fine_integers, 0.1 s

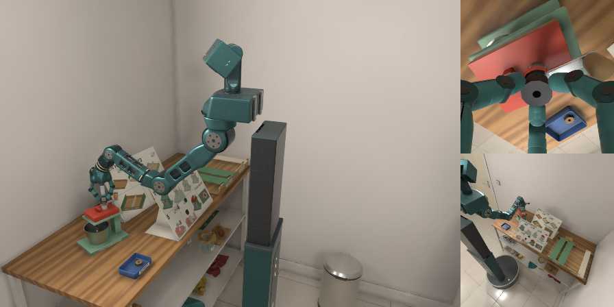R 640 7 1059, 1 0 -100, -98 -19 -1, 27, tips 0 -22 152, 19 11 152, -19 11 152. Base. Camera -343 1187 1861, 28 -89 -37, -95 -31 2
64039,687,105940,-24226,19889,-26,2722,0,-2244,15171,1868,1079,15156,-1879,1085,15215,0,0,0

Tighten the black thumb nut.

64063,665,105987,-24257,19920,-4,3067,0,-2486,15173,2054,1199,15163,-2029,1214,15226,3,0,-1
